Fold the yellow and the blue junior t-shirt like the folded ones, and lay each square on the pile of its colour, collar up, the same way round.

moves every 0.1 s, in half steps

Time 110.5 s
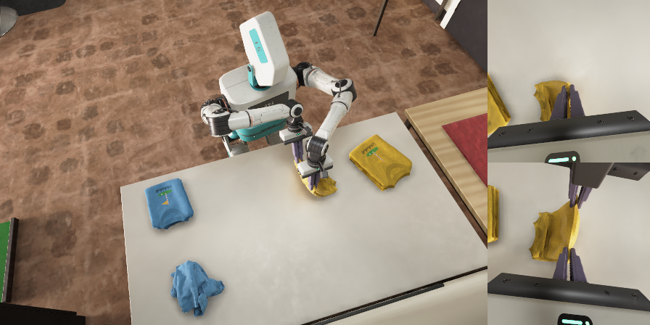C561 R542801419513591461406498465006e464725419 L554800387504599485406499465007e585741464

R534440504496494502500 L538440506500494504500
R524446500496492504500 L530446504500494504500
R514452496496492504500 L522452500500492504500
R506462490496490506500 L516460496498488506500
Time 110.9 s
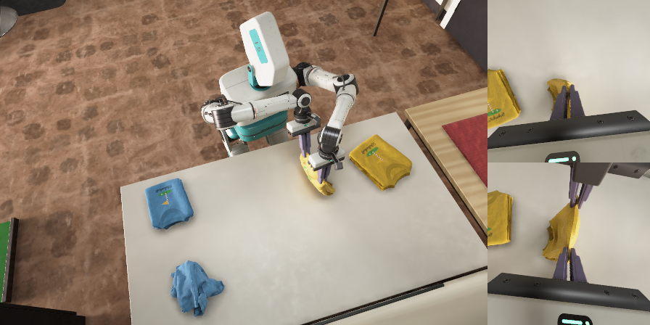C561 R547788419512590459409494460006e468722424 L561788388501599485408495460007e586738467

R500466484496486508500 L512466492496486508500
R496470478494482512500 L514470488496482512500
R494470472494480514500 L516472484494480514500
R496472468492478516500 L520474482492478516500
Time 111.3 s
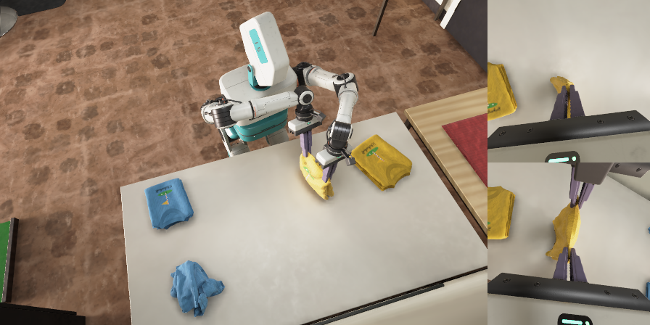C561 R547781414510590458415485449006e467722424 L564781386495598482415486449007e586737467

R498476464490476516500 L522474480492474518500
R498480460490474518500 L520478478490474518500
R498480456488474518500 L520480478488474518500
R498482456488476516500 L522482478488476516500
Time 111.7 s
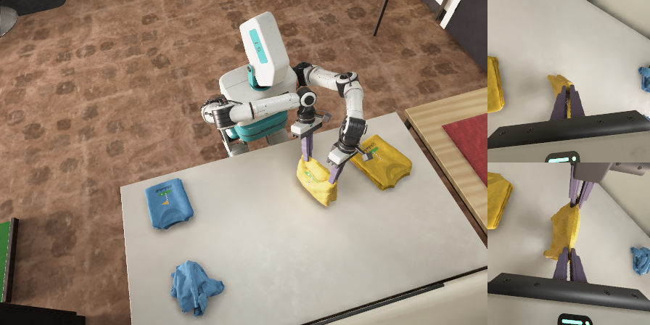C561 R546776405507588453430470435006e468722424 L569775381486595473430471435007e589738469

R500484458488476516500 L520484478490478516500
R502486456488478514500 L518486476490478514500
R504486456488478512500 L518486476488478514500
R504486456488480512500 L520486476488480512500
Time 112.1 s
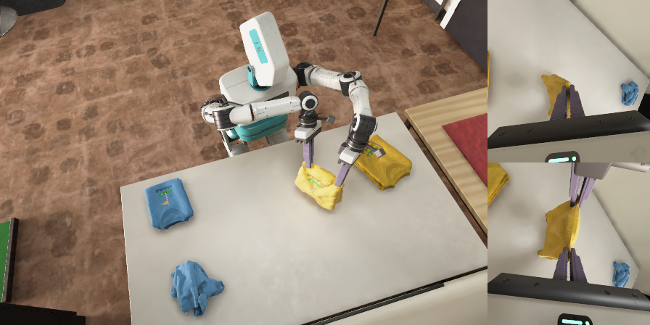C561 R546773396506584446446458427006e468723423 L573772376481590462446458427007e593739471

R506486454488480512500 L520486476488480512500
R508488452486480512500 L520488474486480512500
R510488452486480510500 L522488472486480510500
R512488452486480510500 L522488472486480510500
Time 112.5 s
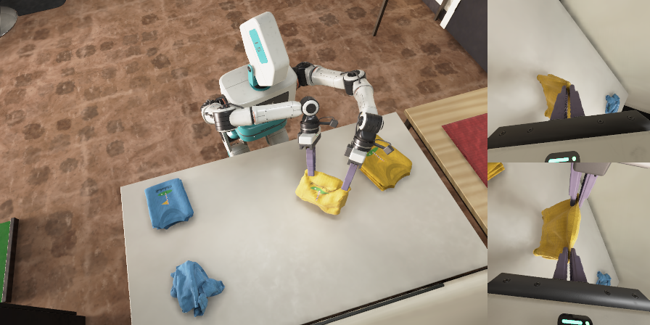C561 R548770385507579440462446425006e468724422 L577769370480584451461447425007e597740473

R510488448486482510500 L522488470486480510500
R512488446486482510500 L524488470486482510500
R516490446486482510500 L524488468486482508500
R518490444484482508500 L524488468484482508500
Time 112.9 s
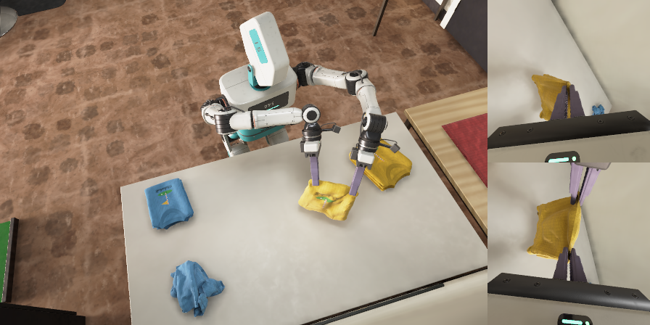C561 R551767373510574433477436426006e469726421 L582767363482577439476437426007e599741474

R518490444484482508500 L524490466484482508500
R518492442484482506500 L524492466484482506500
R520492440484482506500 L526492464484482506500e502500502
R522492438484484506500 L526494462484482506500
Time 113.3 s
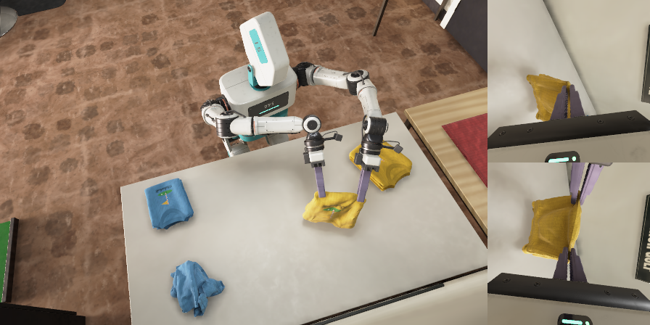C561 R555766360516566427490427432006e470729418 L588765355487569428490427432007e600742475

R524494438484484506500 L526492462484482504500
R526496438484484504500 L526496460484484504500
R526496438484484504500 L526496460484484504500
R524496442484486502500e510514492 L524498462486484502500
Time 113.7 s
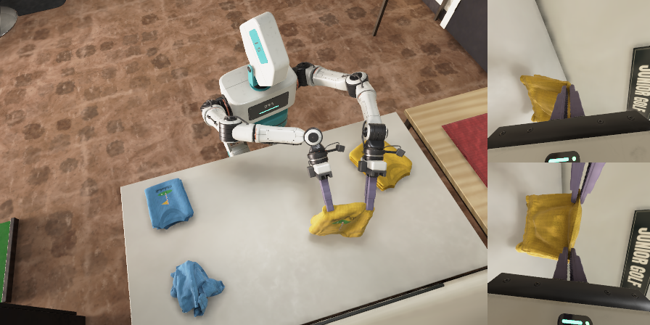C561 R560765346522558422501420440006e472734416 L593764347494559420501420441007e600743473

R520498450486490502500 L520496468486488500500
R514498466490492502500 L514498478490492500500
R510500478 L510500486494494502500
R504498490498498500500
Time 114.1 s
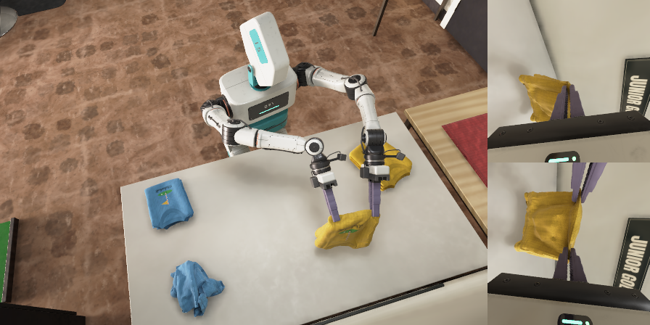C561 R563764338526553419506416446006e475736415 L597764341499553415505416447007e598745472

hold
L500498500
hold
hold
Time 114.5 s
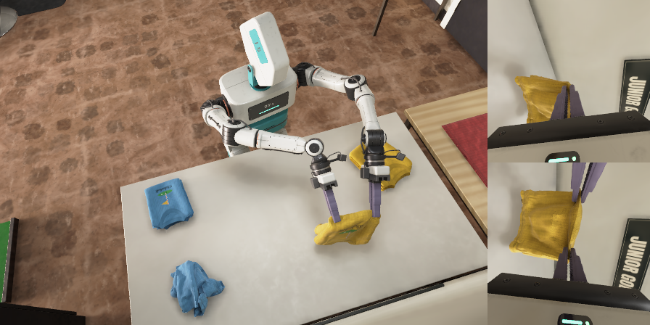C561 R564764338526553419506416447006e475737415 L597763341500553415505415447007e598745471

hold
hold
hold
hold
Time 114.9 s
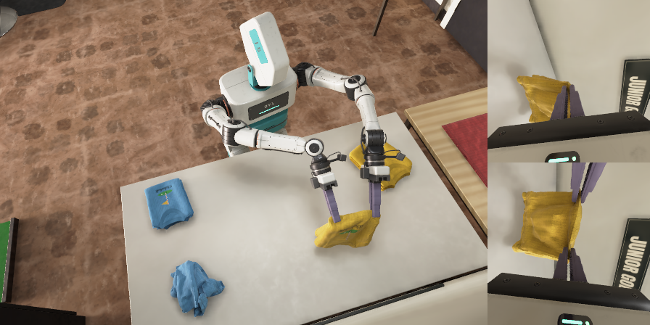C561 R564764338526553419506416447006e475737415 L597764341500553415505415447007e598745471

hold
hold
hold
hold
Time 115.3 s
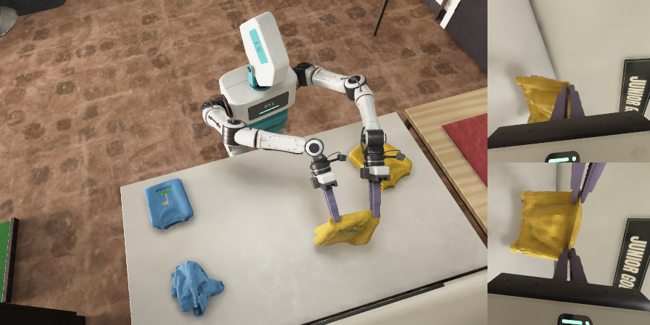C561 R564764338526553419506416447006e475737415 L597764341500553415505415447007e598745471

hold
hold
hold
hold
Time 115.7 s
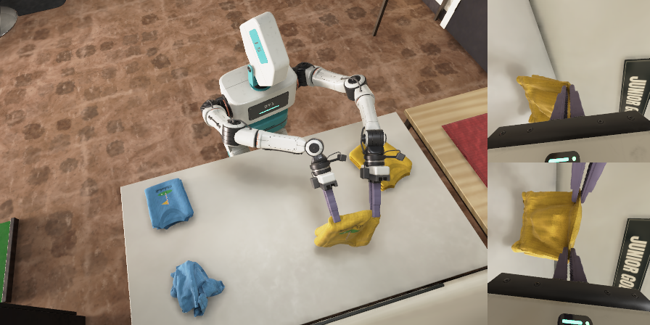C561 R564764338526553419506416447006e475737415 L597764341500553415505415447007e598745471

hold
hold
hold
hold
B500500504
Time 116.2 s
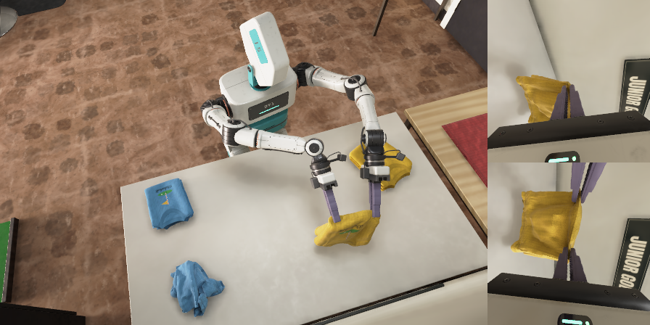C561 R564764338526553419506416447006e475737415 L597764341500553415505415447007e598745471

B500500515
R500500500 B500500529
R504500502 L504500502 B500500543
L504500504 B500500554
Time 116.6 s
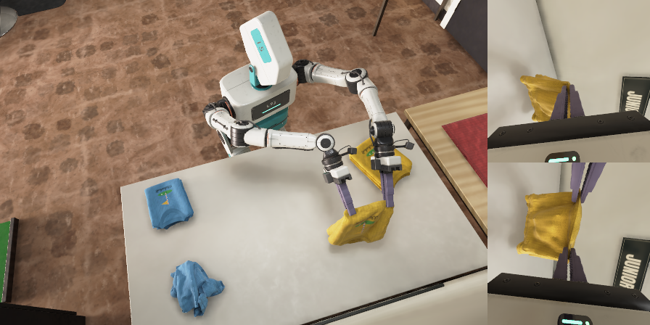C561 R581764346535553423512416448006e483737414 L614764352509553416511415448007e601745480

B500500563
R502500502 L502498502 B500500568
B500500571
B500500571
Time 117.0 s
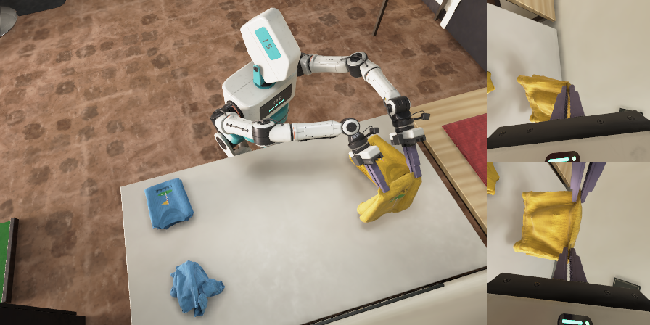C561 R615764368550553432522416451006e503737414 L645764382526553419522415451007e606745503

B500500568
B500500561
B500500552
B500500541
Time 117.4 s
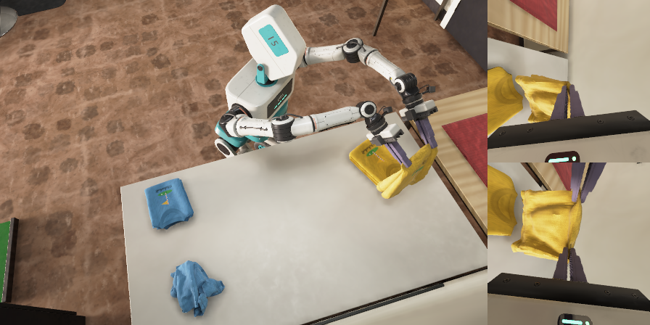C561 R638764392561553441531416456006e522737418 L666764411540553425530415456007e605745525

R498500498 L498500498 B500500527
B500500513
R496500494 L498500494
hold
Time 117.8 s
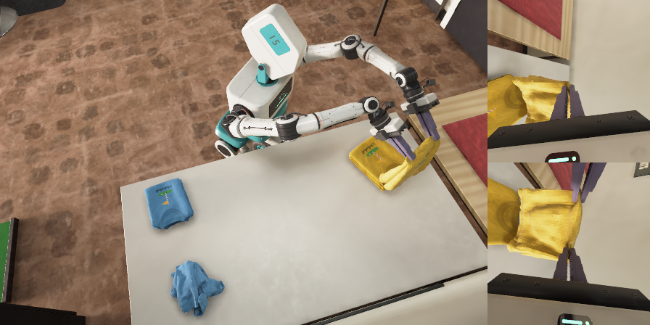C561 R642765397564553444532416457006e526737419 L669764417543553427531415457007e604745530

hold
hold
hold
hold
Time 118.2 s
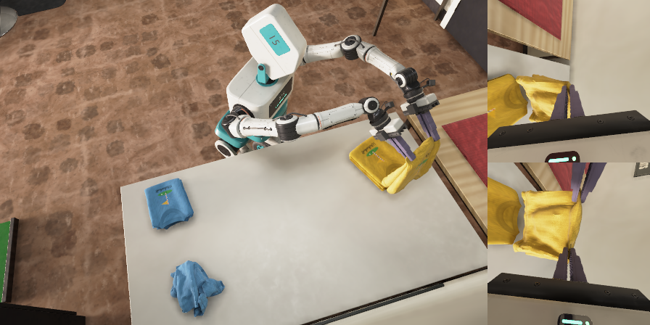C561 R642765397564553444532416457006e526737418 L669764417543553427531415457007e604745530

L500500500
hold
hold
hold
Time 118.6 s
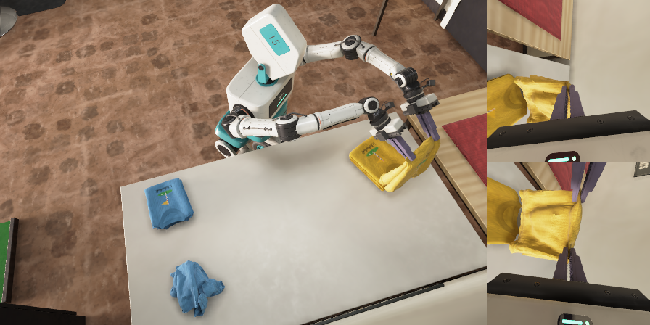C561 R642765397564553444532416457006e526737418 L669764417543553427531415457007e604745530

hold
hold
hold
hold
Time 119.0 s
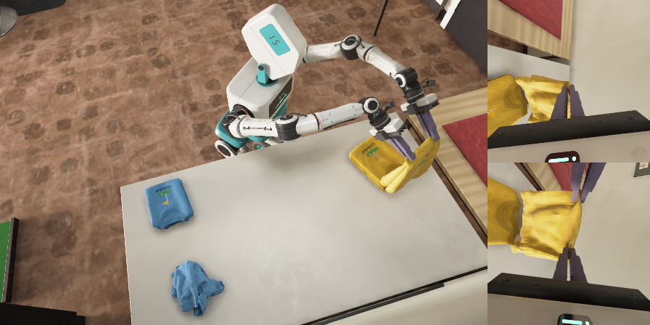C561 R642765397564553444532416457006e526737418 L669764417543553427531415457007e604745530

hold
hold
hold
hold
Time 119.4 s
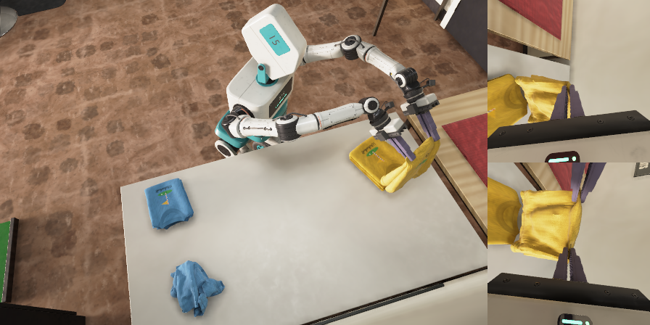C561 R642765397564553444532416457006e526737418 L669764417543553427531415457007e604745530

hold
hold
hold
hold
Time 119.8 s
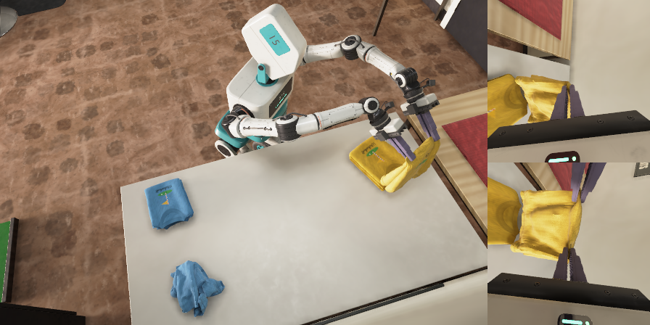C561 R642765397564553444532416457006e526737418 L669764417543553427531415457007e604745530

hold
hold
R504502498500500498500 L504504498
R508504494 L508510496
R514512490500498498500 L514518492
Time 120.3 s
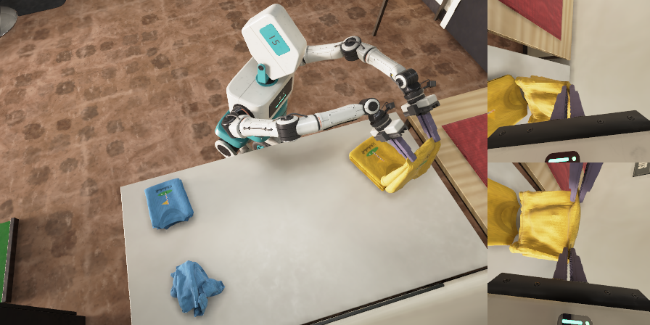C561 R643765396564552444531415457006e526737418 L670765416543553427531415457007e604746529

R520520490 L520522492500498500500
R520526492500498500500 L518526494
R514526496 L512526496498498500500
R504526502 L506528502
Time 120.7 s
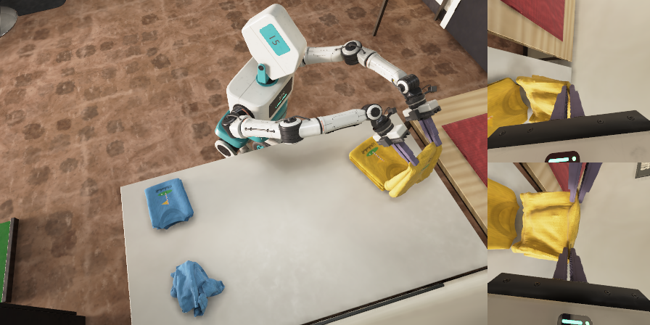C561 R647771395565552445532415457006e529741418 L673771415544553427532415458007e605749527

R496526506 L498526508500498500500
R488528516500498502500 L488526518502498502500
R480528524502498502500 L482524526502500502500
R478524528502500502500 L478526528502500502500
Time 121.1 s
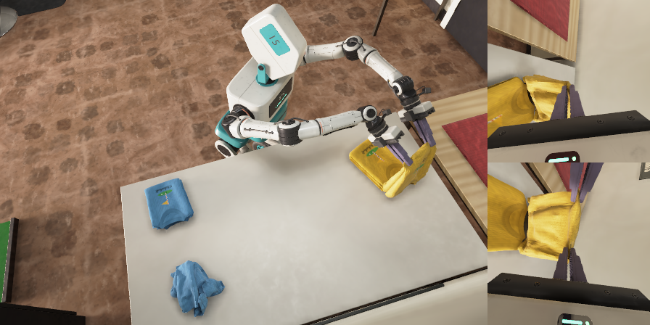C561 R644777399565553446533416457006e527741416 L671777419544554428533416457007e607749533

R480524526502500502500 L478528526504500502500
R480526526502500504500 L480526526
R478526526504500504500 L478526526502500504500
R478526528 L478526528502500504500
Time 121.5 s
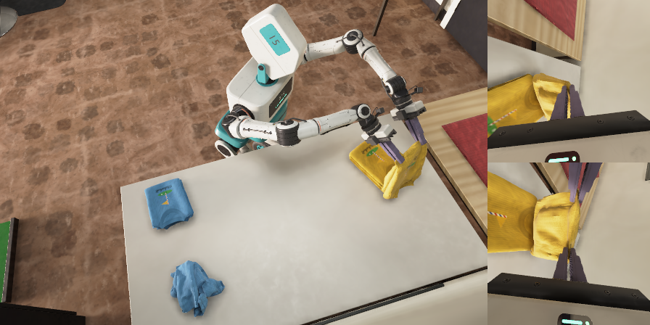C561 R639783405564555447534417455006e526740415 L666783425543556429534417456007e608747541

R478526528502500502500 L478524528504500502500
R478526528502500504500 L478526528504500502500
R478526528504500504500 L478526530504500504500
R478526530 L478528530
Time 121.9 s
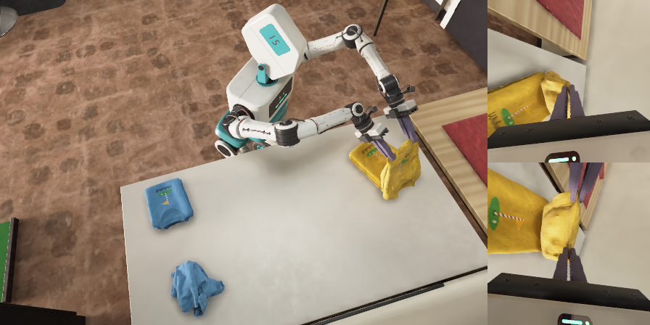C561 R634788411563557448535419453006e525739414 L661788431542558430535419454007e608745549

R478528528504500504500 L478528528504500504500
R478528528 L478528528
R478530528504500504500 L478528528504500504500
R478532528504500504500 L478530528504500504500
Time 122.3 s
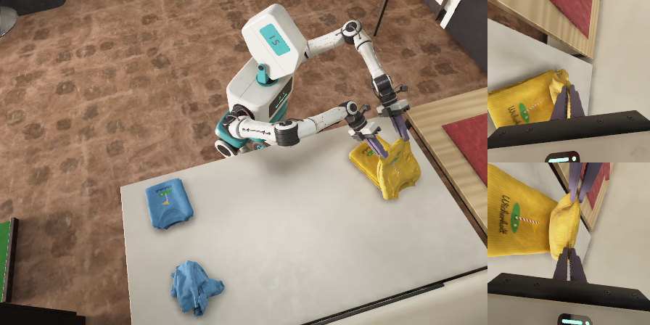C561 R630795418562560450537421451006e524739414 L656795438541561432537421452007e608745555

R478532528504500504500 L478532528504500504500e496494522
R478532530504500504500e502498506 L478534528506500504500
R478532530506500504500e502498506 L476532528506500504500
R478532528506500504500 L478532530506500504500
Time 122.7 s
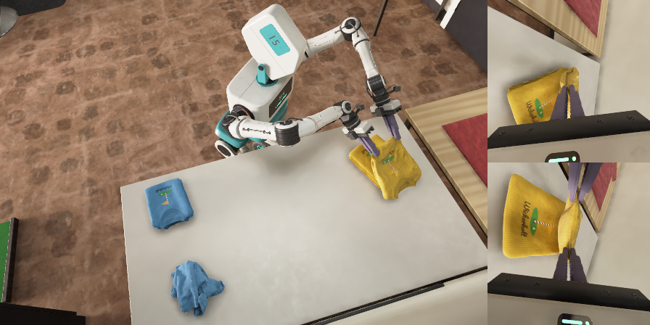C561 R625802424561563452539424448006e525739414 L651802444539564434539424449007e607744560

R478534528504500504500 L478532530504500504500
R478534528504500504500 L478532528504502504500e504516524
R480532526504500506500 L480532526506500504500e508524524
R480530526506500506500 L480530524506500504500
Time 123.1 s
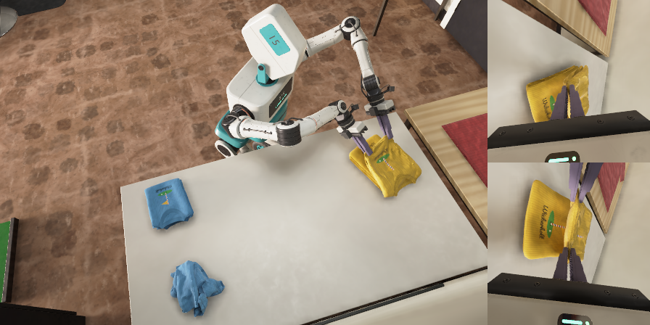C561 R620809430559567454541427446006e526740415 L647809450537568437541427446007e608747565

R480528526506500504500 L480528524504500504500
R482526524504500502500 L482528526504500504500
R484524522504500504500 L482526524504500504500
R482524522504500504500 L482524522504500504500
